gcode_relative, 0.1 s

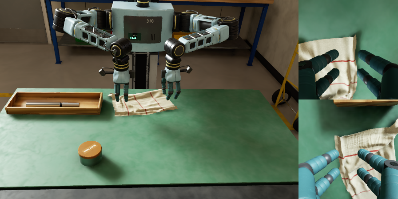R 496 -93 85, 0 0 -100, -100 1 0, 29, tips 18 -23 131, 19 23 131, -19 23 131, -19 -23 131. L 462 119 77, 0 0 -100, 97 24 0, 30, tips 19 23 131, 19 -23 131, -19 -23 131, -19 23 131. Base. Camera 1448 -42 706, -83 6 -56, 4 100 4

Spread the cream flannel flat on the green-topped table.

T1 G91 G1 X1.6 Y0.0 Z-3.8 A-0.1 B0.0 C0.5 S28.2
T1 M100 (thumb) 0.0 1.0 0.0
T1 M100 (index) 0.0 -1.8 -0.4
T1 M100 (middle) 0.0 -1.9 -0.5
T1 M100 (ring) 0.0 3.2 -0.9
T2 G91 G1 X0.3 Y0.7 Z-3.8 A0.0 B0.0 C-0.3 S28.5
T2 M100 (thumb) 0.0 -1.2 -0.6
T2 M100 (index) 0.0 2.4 -0.5
T2 M100 (middle) 0.0 2.6 -1.2
T2 M100 (ring) 0.0 -1.8 -0.3
